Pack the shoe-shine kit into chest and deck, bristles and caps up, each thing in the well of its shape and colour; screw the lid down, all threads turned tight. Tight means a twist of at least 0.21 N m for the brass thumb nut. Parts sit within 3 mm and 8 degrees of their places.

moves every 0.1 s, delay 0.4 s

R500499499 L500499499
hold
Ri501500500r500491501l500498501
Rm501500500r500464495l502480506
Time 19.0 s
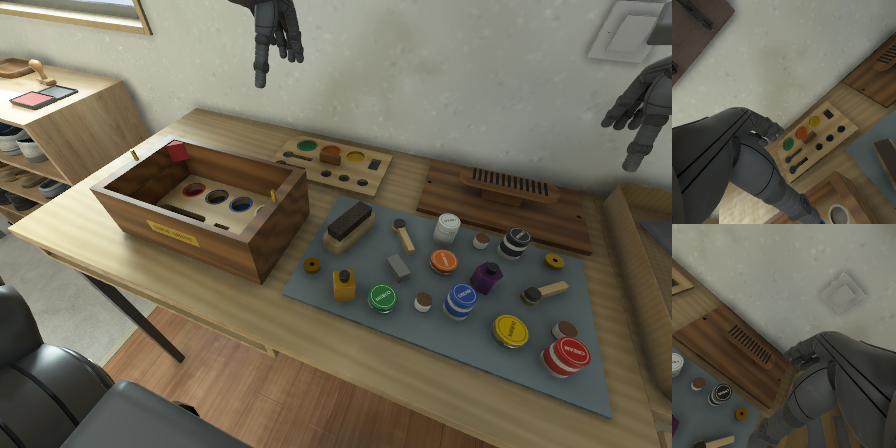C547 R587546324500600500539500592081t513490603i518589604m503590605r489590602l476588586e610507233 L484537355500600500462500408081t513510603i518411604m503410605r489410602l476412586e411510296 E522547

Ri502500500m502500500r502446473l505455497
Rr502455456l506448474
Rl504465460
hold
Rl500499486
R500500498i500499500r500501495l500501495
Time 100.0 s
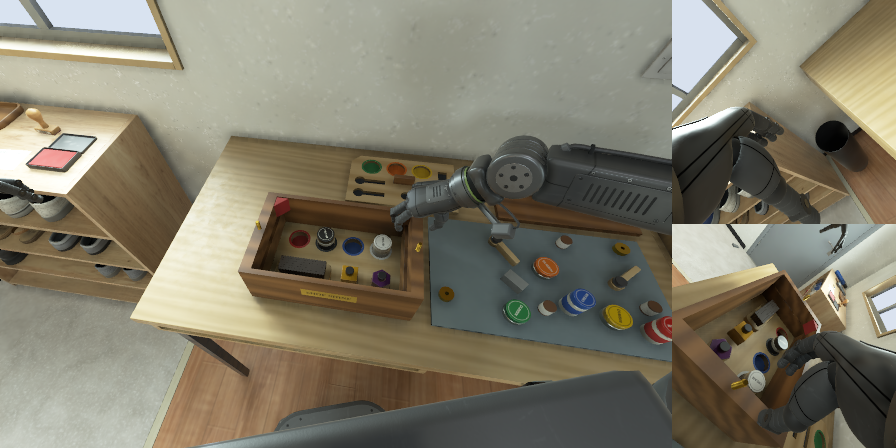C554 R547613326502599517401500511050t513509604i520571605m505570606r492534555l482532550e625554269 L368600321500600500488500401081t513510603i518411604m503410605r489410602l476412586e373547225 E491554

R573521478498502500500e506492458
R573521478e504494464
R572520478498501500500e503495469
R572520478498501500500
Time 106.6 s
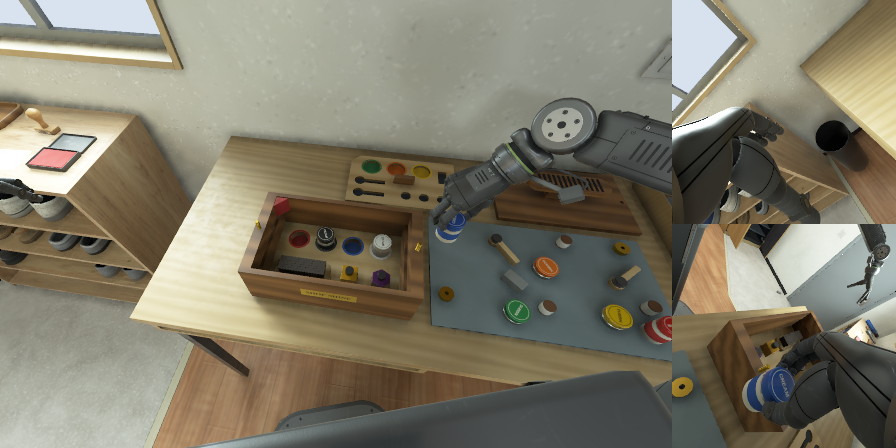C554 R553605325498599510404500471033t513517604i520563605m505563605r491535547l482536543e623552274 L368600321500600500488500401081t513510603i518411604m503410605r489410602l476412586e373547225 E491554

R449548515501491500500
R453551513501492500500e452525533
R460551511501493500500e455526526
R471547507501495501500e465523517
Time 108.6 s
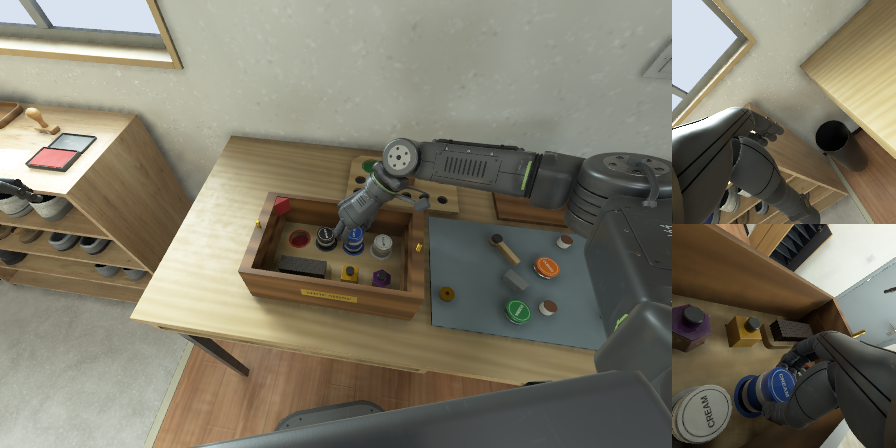C554 R514635337495599509414500449033t513517604i520563605m505563605r491535547l482536543e590569305 L368600321500600500488500401081t513510603i518411604m503410605r489410602l476412586e373547225 E491554

R502505498
R501506498
R501506499
R501506499
R501507499
R501507499
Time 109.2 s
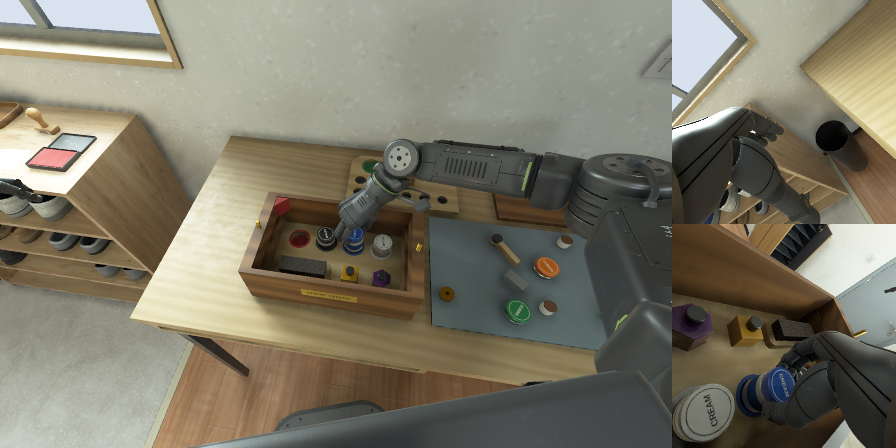C554 R514636337495599509414500449033t513517604i520563605m505563605r491535547l482536543e590569304 L368600321500600500488500401081t513510603i518411604m503410605r489410602l476412586e373547225 E491554

R501507499
R501506499
R502505499
hold
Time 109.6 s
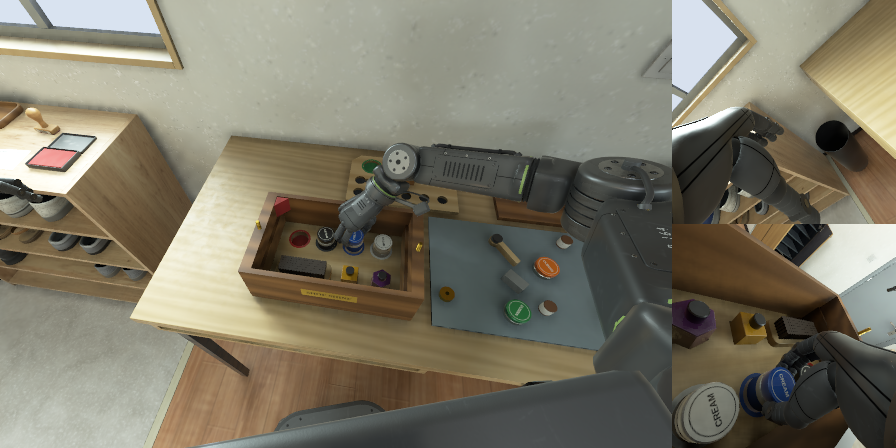C554 R514638337495599509414500449033t513517604i520563605m505563605r491535547l482536543e590571304 L368600321500600500488500401081t513510603i518411604m503410605r489410602l476412586e373547225 E491554

hold
R501500499
hold
hold
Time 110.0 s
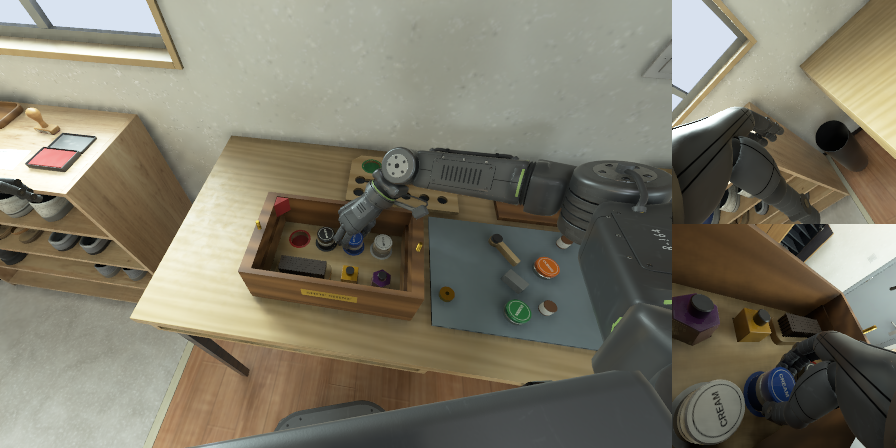C554 R514641337495599509414500449033t513517604i520563605m505563605r491535547l482536543e589572304 L368600321500600500488500401081t513510603i518411604m503410605r489410602l476412586e373547225 E491554

Rt501509498i500495499m500495499
Rt500501500i500501500m500500501
Rt500499500m500501500
Rt500499500i500502500m500502500
Rt500498500i500502500m500502499
Rt500498500i500503500m500503500
R501500499t500494500i500505500m500506500r500500502l500498502
Ri500504500m500504500r500499503l500499502
Rr500499506l501498505
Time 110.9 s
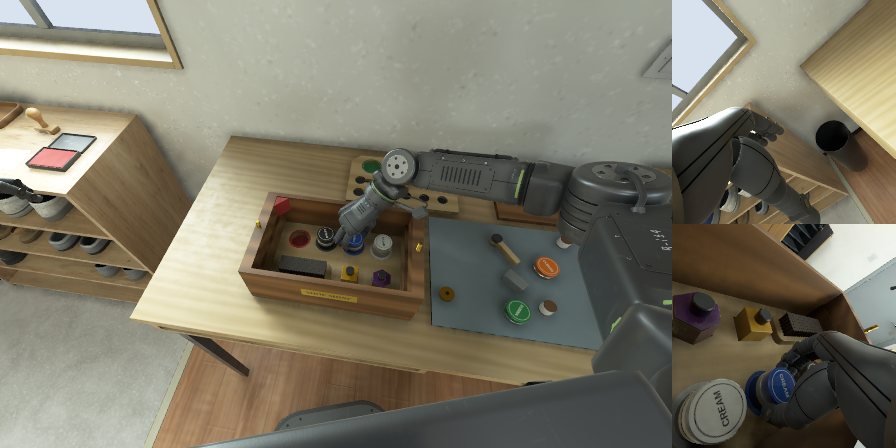C554 R514641337495599509414500449039t513514604i520566605m505566605r491535547l482536543e589572304 L368600321500600500488500401081t513510603i518411604m503410605r489410602l476412586e373547225 E491554

Rl501499502
Rl501498503
Rr500500502l500499502
Rr500500502
hold
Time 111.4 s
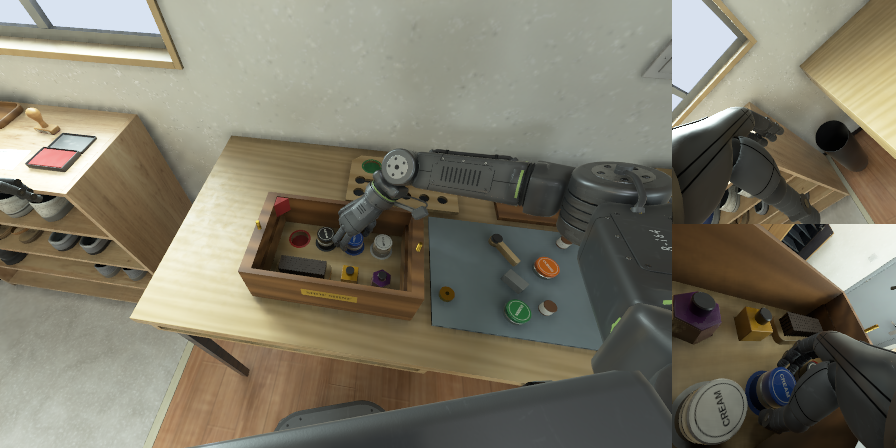C554 R514641337495599509414500449048t513509604i520569605m505570605r491534552l482533547e589572304 L368600321500600500488500401081t513510603i518411604m503410605r489410602l476412586e373547225 E491554

Rr500500502l501500501
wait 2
R501486499m500501500l500501501
R503472498500501500500i500501500
R514459495500504500500
R528454490500507500500e535472486
R542453486501511501500
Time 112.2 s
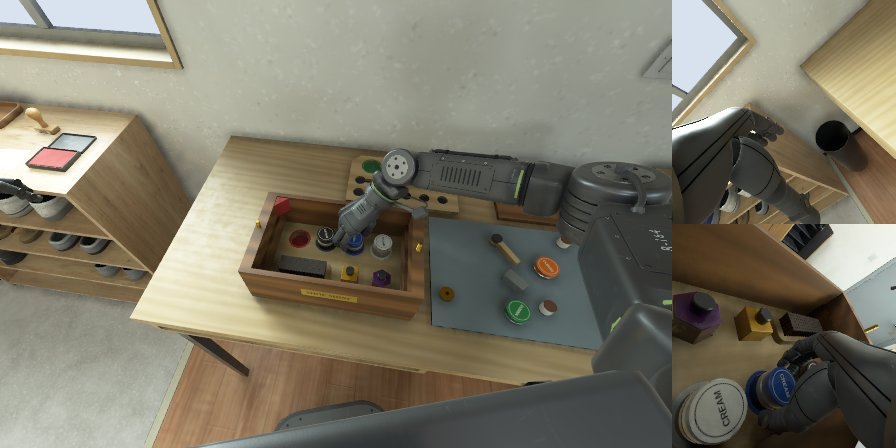C554 R514641337495599509414500449049t513509604i520569605m505570605r491534556l482532549e589572304 L368600321500600500488500401081t513510603i518411604m503410605r489410602l476412586e373547225 E491554

R552454482501514501500
R559459479500516501500
R562463478500517500500
R565469477500517500500
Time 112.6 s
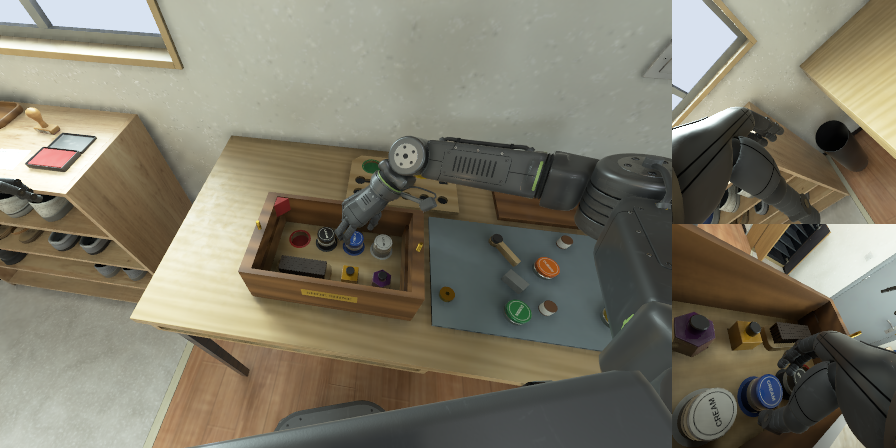C555 R518629335495599509412500453049t513509604i520570605m505570605r491534556l482533550e599564301 L368600321500600500488500401081t513510603i518411604m503410605r489410602l476412586e373547224 E491554

R567474476500518500500
R569485475500518500500
R571495475500519500500
R571504475501519500500
